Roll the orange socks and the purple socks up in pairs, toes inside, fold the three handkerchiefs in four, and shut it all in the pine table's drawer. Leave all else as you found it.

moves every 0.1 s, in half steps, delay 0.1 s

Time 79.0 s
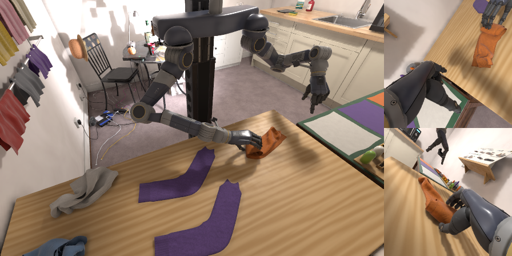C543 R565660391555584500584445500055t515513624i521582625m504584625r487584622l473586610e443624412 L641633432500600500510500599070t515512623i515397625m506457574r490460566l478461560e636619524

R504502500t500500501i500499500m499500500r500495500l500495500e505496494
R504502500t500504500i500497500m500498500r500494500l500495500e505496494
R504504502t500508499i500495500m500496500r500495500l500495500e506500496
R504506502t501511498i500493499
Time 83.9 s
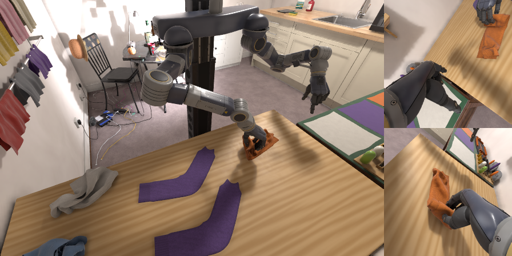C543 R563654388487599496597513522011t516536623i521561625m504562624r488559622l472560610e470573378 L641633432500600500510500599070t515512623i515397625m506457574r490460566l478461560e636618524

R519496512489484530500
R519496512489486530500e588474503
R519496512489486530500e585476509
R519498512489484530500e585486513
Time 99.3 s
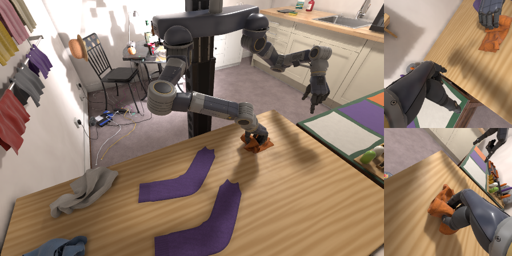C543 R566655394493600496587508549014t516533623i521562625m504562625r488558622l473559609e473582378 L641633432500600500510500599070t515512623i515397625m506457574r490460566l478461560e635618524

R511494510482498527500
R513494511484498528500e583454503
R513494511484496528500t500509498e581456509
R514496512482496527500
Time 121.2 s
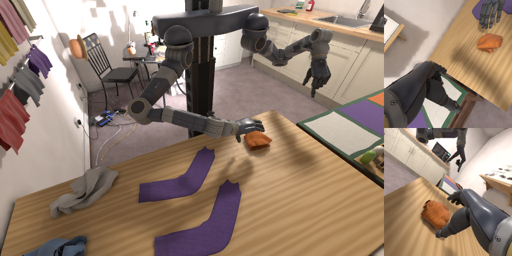C543 R562646397543588519581453536090t515494624i521600626m504599625r487600622l473598605e447611397 L642618443500600500510500599070t515512623i515397625m506457574r490460566l478461560e637612530

hold
hold
R501498503
hold
hold
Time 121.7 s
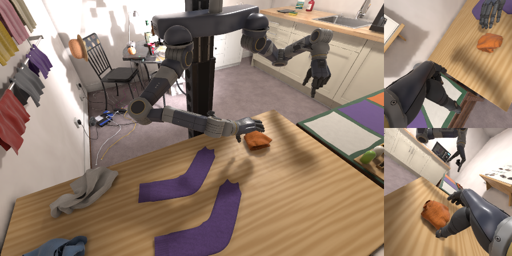C543 R562646397543588519581453536090t515494624i521600626m504599625r487600622l473598606e447610397 L642618443500600500510500599070t515512623i515397625m506457574r490460566l478461560e637612530

R497500501
hold
Rt505503501i500503499m500501500
Rt533523500i501509496m500509500r500504499l499502499
Rt555551487i503529485m500525496r499512497l497507496
Rt551575468i505537477m500539488r497532487l493515491
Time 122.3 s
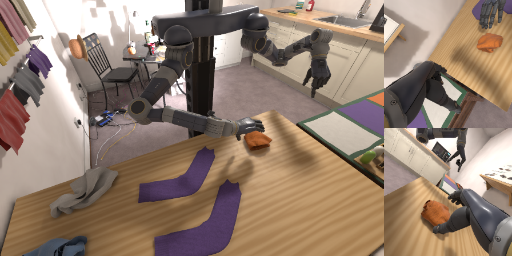C543 R562646397543588519581453536084t536505626i522605623m504605625r487602621l472598606e447610397 L642618443500600500510500599070t515512623i515397625m506457574r490460566l478461560e637612530

Rt516583454i504532476m501542479r496533484l490521484
Rt486564460m501525485r497526484l490518484
Rt480534478m500511491r498513490
Rt490511492m500505494r499508492
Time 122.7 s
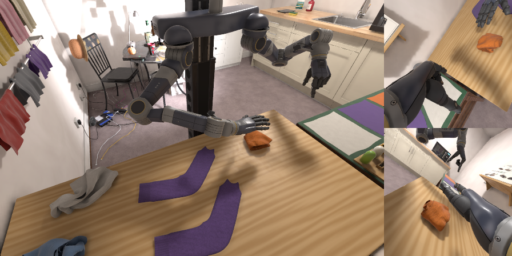C543 R562646397543588519581453536034t565596578i526642598m505649607r483638604l463617592e447610397 L642618443500600500510500599070t515512623i515397625m506457574r490460566l478461560e637612530

Rt494504498r499505494
R500512504t496503499l499503496
R502536510501500498500t496502500e504522509
R504550515502500496500e507532517 Le503494504
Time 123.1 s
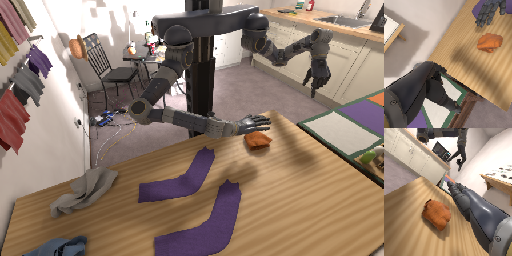C543 R562648398543588519581453536029t557604574i526643597m504653602r482644597l461619590e447611397 L642618443500600500510500599070t515512623i515397625m506457574r490460566l478461560e637612530

R504552515502500496500l500503496e507536521
R504550515500500496500e509534522
R503548513500500496500e508532520
R503542508502500496500
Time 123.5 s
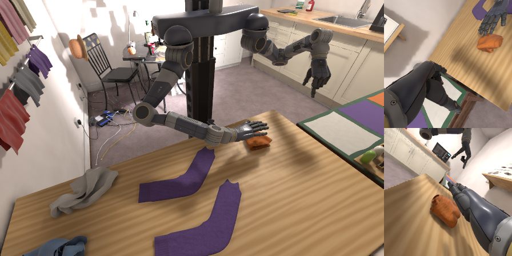C543 R564660401545587520579450536029t555604574i526643597m504653602r482644597l461619590e449618402 L642618443500600500510500600070t515512623i515397625m506457574r490460566l478461560e637611530

R503538508
R503532508501500498500
R502530505
R501530503
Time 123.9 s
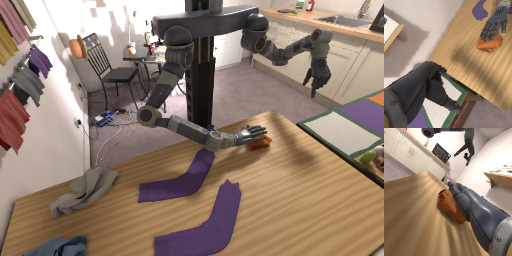C543 R565668402547586521578448535029t555604574i526643597m504653602r482644597l461619590e451624405 L642618443500600500510500599070t515512623i515397625m506457574r490460566l478461560e637611530

R503526504
R503522504
R503516504e507504499
R504510504e508500497
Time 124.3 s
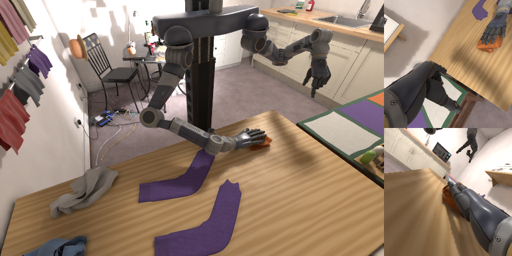C543 R566674403547586521578449535029t555604574i526643597m504653602r482644597l461619590e453628408 L642618443500600500510500599070t515512623i515397625m506457574r490460566l478461560e637611530

R508504506e511500496
R512502508
R514500507
R516498508
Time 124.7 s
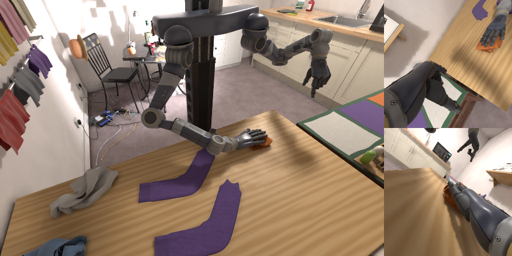C543 R568675404547586521578449535029t555604574i526643597m504653602r482644597l461619590e455628407 L642618443500600500510500599070t515512623i515397625m506457574r490460566l478461560e637611530

R517498511
R517500511
R518500509
R518498509
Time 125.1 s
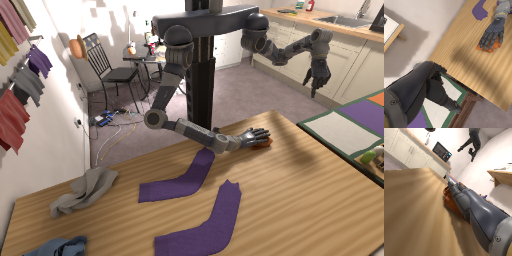C543 R572675406547586521578449535029t555604574i526643597m504653602r482644597l461619590e457629406 L642618443500600500510500599070t515512623i515397625m506457574r490460566l478461560e637611530

R517498511
R517498511e513500491
R519498512e516498490
R520498510e518500491
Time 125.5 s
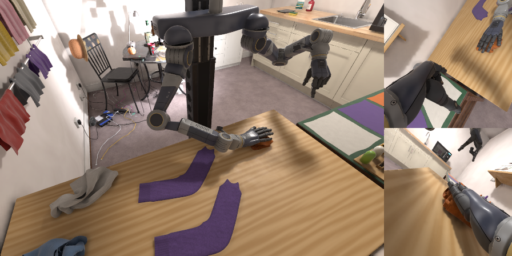C543 R576675408547586521578449535029t555604574i526643597m504653602r482644597l461619590e460629405 L642618443500600500510500599070t515512623i515397625m506457574r490460566l478461560e637611530

R520500510e519502494
R521500512
R522498513
R523500512
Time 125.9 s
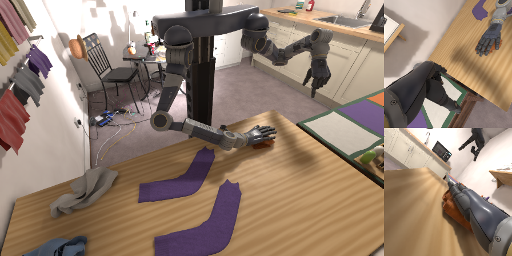C543 R582675410547586521578449535029t555604574i526643597m504653602r482644597l461619590e464629403 L642618443500600500510500599070t515512623i515397625m506457574r490460566l478461560e637611530

R523500512
R523498512
R524498514
R519498512
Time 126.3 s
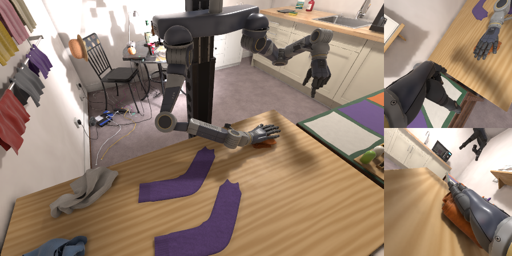C543 R587675412547586521578449535029t555604574i526643597m504653602r482644597l461619590e469630402 L642618443500600500510500599070t515512623i515397625m506457574r490460566l478461560e637611530

hold
hold
R497500501
hold
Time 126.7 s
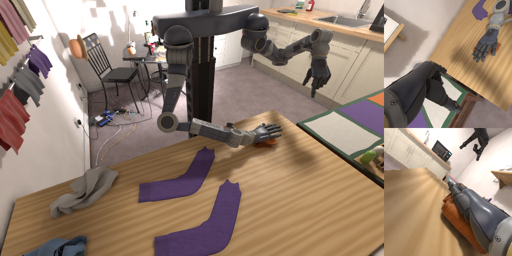C543 R589675413547586521578449535029t555604574i526643597m504653602r482644597l461619590e471630401 L642618443500600500510500599070t515512623i515397625m506457574r490460566l478461560e637611530

hold
hold
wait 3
R504500504e507496495
R510504507e513498493
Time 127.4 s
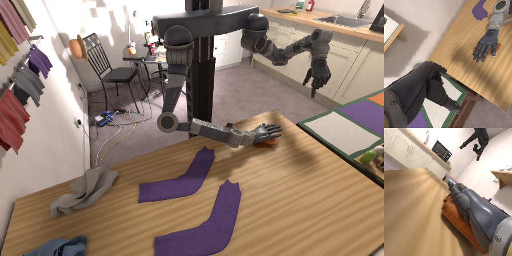C543 R589675414547586521578449535029t555604574i526643597m504653602r482644597l461619590e471630402 L642618443500600500510500599070t515512623i515397625m506457574r490460566l478461560e637611530

R514504507
R516502508
R515500510
R519500512
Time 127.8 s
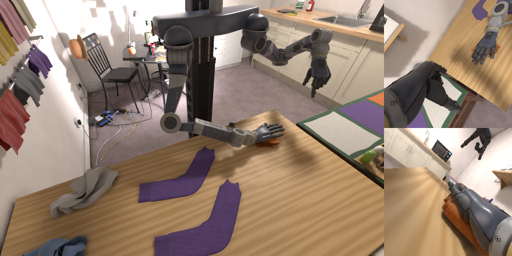C543 R593676415547586521578449535029t555604574i526643597m504653602r482644597l461619590e474630401 L642618443500600500510500599070t515512623i515397625m506457574r490460566l478461560e637611530

R523498512
R525498512
R525500512
R526498515
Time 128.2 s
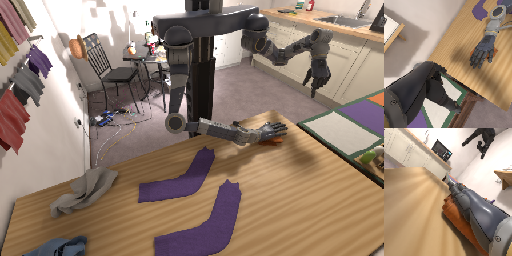C543 R598676418547586521578449535029t555604574i526643597m504653602r482644597l461619590e479630400 L642618443500600500510500599070t515512623i515397625m506457574r490460566l478461560e637611530

R526498515e529496496
R523500512e527494495
R521498511
R518498509
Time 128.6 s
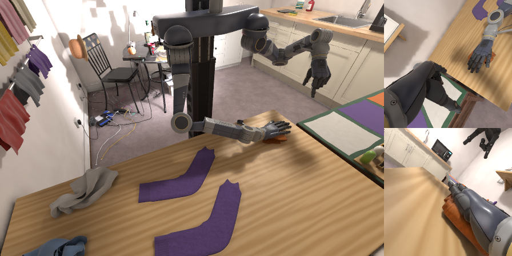C543 R604676420547586521578449535029t555604574i526643597m504653602r482644597l461619590e485629399 L642618443500600500510500599070t515512623i515397625m506457574r490460566l478461560e637611530

R512498508
R508498506
R504488504
R501478503
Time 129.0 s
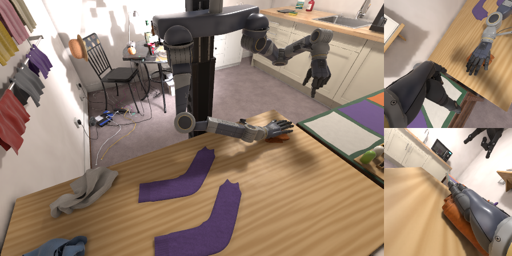C543 R607675422547586521578449535029t555604574i526643597m504653602r482644597l461619590e489629399 L642618443500600500510500599070t515512623i515397625m506457574r490460566l478461560e637611530

R499464502
R499456502
R499458502e502470474
R497464501e501472476
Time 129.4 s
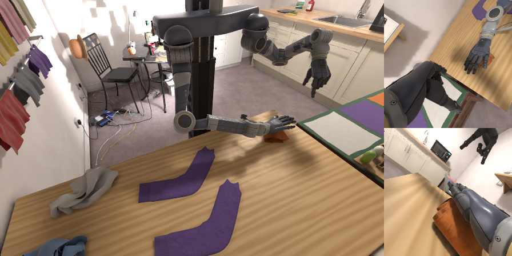C543 R608668422547586521578449535029t555604574i526643597m504653602r482644597l461619590e489625395 L642618443500600500510500599070t515512623i515397625m506457574r490460566l478461560e637611530

R492474498e495482484
R485484495e486490493
R472488488e475496496
R461490485e463498497
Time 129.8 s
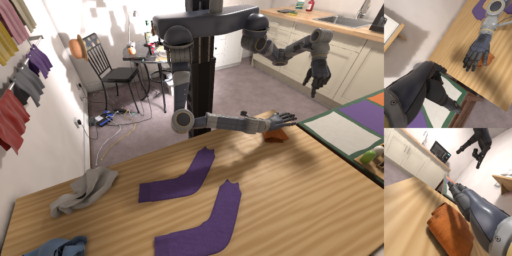C543 R606663421547586521578449535029t555604574i526643597m504653602r482644597l461619590e487621392 L642618443500600500510500599070t515512623i515397625m506457574r490460566l478461560e637611530

R450490480e453500501
R444490474e444500505
R434494472e437502511
R427496468e430502514
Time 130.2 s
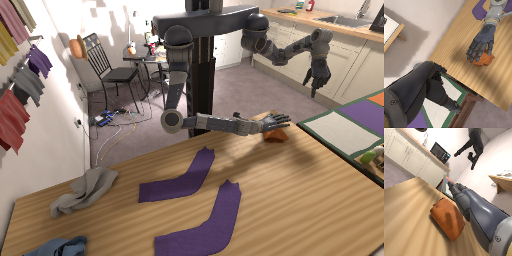C543 R595661416547586521578448535029t555604574i526643597m504653602r482644597l461619590e477620392 L642618443500600500510500599070t515512623i515397625m506457574r490460566l478461560e637611530

R419496464e427502522
R421496465e432500524
R450498480e459498515
R481500493
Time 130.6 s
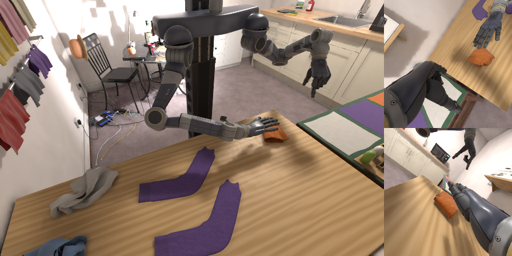C543 R578660409547586521578448535029t555604574i526643597m504653602r482644597l461619590e461621397 L642618443500600500510500599070t515512623i515397625m506457574r490460566l478461560e637611530

hold
hold
hold
hold
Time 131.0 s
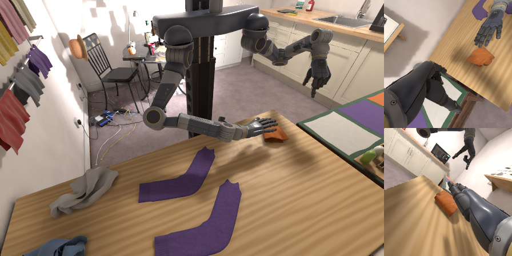C543 R578660408547586521578449535029t555604574i526643597m504653602r482644597l461619590e459621397 L642618443500600500510500599070t515512623i515397625m506457574r490460566l478461560e637611530

R513480506497510510500
R526462511496518518500
R527458513493520519500
R523462512494520517500
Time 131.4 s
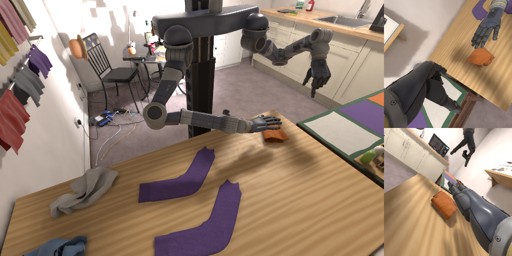C543 R581656409540590515585457529029t555604574i526643597m504653602r482644597l461619590e462611390 L642618443500600500510500599070t515512623i515397625m506457574r490460566l478461560e637611530

R522462520498514513500e565374450
R519466521499510511500e532480489
R516474508498514513500e508542506
R515476496496518512500e512530504
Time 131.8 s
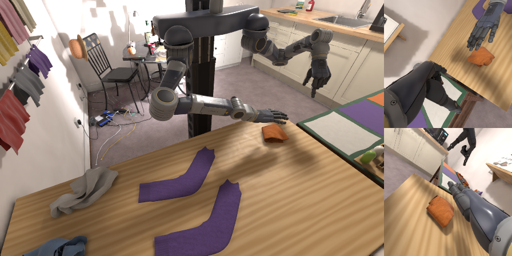C543 R586649413532594509592467522029t555604574i526643597m504653602r482644597l461619590e473590379 L642618443500600500510500599070t515512623i515397625m506457574r490460566l478461560e637611530

R519468503496518513500e533502496
R526460511494520517500
R522468509496516513500
R509484504
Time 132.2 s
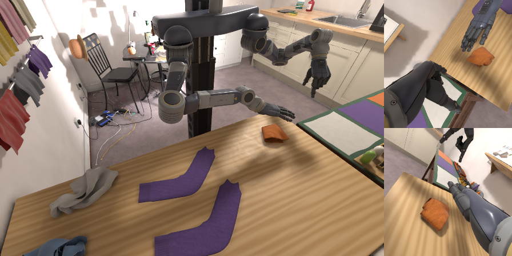C543 R590642413522598502597478509029t555604574i526643597m504653602r482644597l461619590e480593379 L642618443500600500510500599070t515512623i515397625m506457574r490460566l478461560e637611530

R499496502500502500500
R496498500
hold
Rt504497501i500498502m500500501
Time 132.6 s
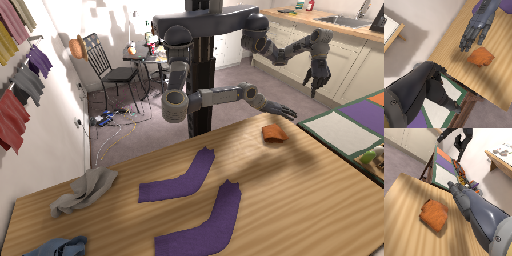C543 R591641413521598502598479507029t555604574i526643597m504653602r482644597l461619590e483592379 L642618443500600500510500599070t515512623i515397625m506457574r490460566l478461560e637611530

Rt520478513i498490511m500493507r501498503
Rt521449532i496477520m500477517r502488512l501501499
Rt497422545i495470522m500469519r504480517l505494506
Rt452409538i497478514m500467514r504468520l508489510
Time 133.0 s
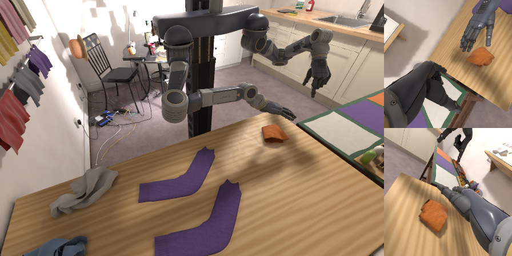C543 R591641413521598502597479508045t577573595i524628612m504638614r483638605l462619590e483592378 L642618443500600500510500599070t515512623i515397625m506457574r490460566l478461560e637611530

Rt441430519i498484508m500474507l509487510
Rt456463504r502484507
Rt481484497m500493501r501493502l503495503
Rt493494498i500498501
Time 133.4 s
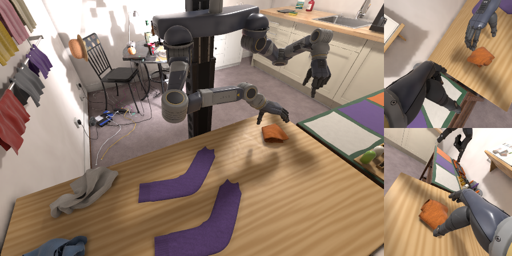C543 R591641413521598502598479508096t519492625i521607624m505607625r487609621l471605601e483592379 L642618443500600500510500599070t515512623i515397625m506457574r490460566l478461560e637611530

R503502504t497499499i500497501m499497500r500496500l501499501
R521508511500498496500m499498501
R537514516501498494500t499503501i500496501m500496500r500496500l500497502 L497498501
R543516517502498492500t500502501
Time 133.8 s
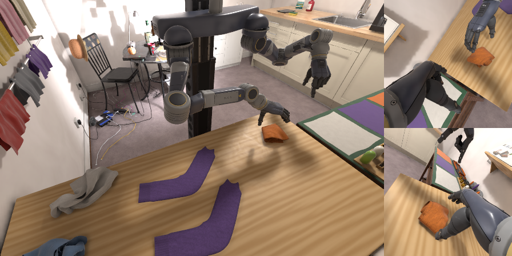C543 R595642414523597502597477508096t515490623i521604625m504604625r488604621l472604602e485593379 L642618443500600500510500599070t515512623i515397625m506457574r490460566l478461560e637611530

R539516515500498491500t500504501i500496500m500495500r500496500
R532516512500498491500t500507502i500497501m500500501l500498501e527520509
R524516510500498491500t500501500i500499500m500498500r500499500l500499501
R516518508500498491500t500501500i500499500m500499500r500497500l500497502
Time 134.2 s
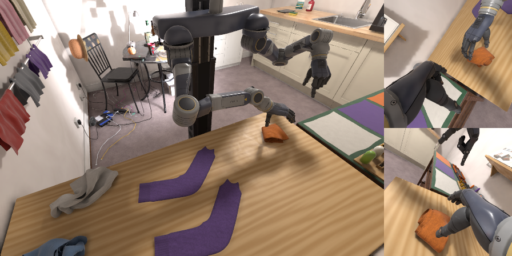C543 R603646417528596503595472510090t515495625i521600626m504601625r488600621l472601604e492599381 L642618443500600500510500599070t515512623i515397625m506457574r490460566l478461560e637611530

R509520504502498492500t500504501i500497501m500497500r500496500l500496502
R503520504t500503500i500497500m500496500l500497501
R497518501t500502500i500499500m500499500r500498500l501498501
R497520501t500495499i500502499m500499500l500502499
